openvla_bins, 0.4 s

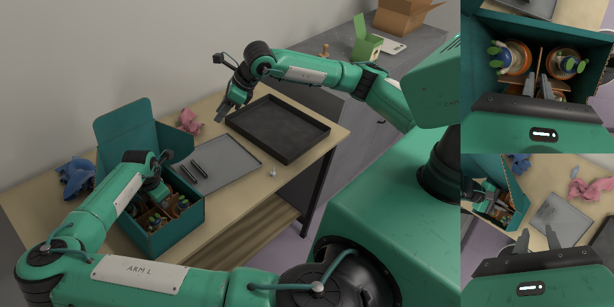R -31 -116 1010, -51 62 60, 11 -64 76, 35. L -207 150 1039, 13 59 80, 70 51 -49, 13. Base. Camera 906, 4 -74 -68

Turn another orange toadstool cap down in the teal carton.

128 128 128 128 128 128 82 129 118 118 127 128 131 31 128 128 128
